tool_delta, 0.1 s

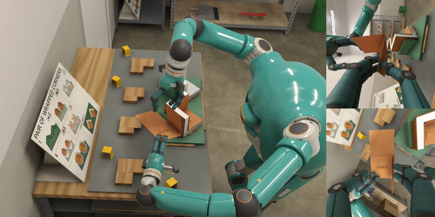R 41 912 910, -18 98 -11, 82 21 53, 58, tips 0 -38 145, 12 37 147, -12 37 147. L 35 1004 828, 21 0 98, 0 100 0, 0, tips 0 6 144, 12 -7 146, -12 -7 146. Base. Camera 1228, 3 71 70, 100 -4 0

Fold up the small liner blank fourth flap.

R541500501499500500499t500500500i500500500m500500500 L500500500500500500500t500471481i500526485m500525486 B500500500
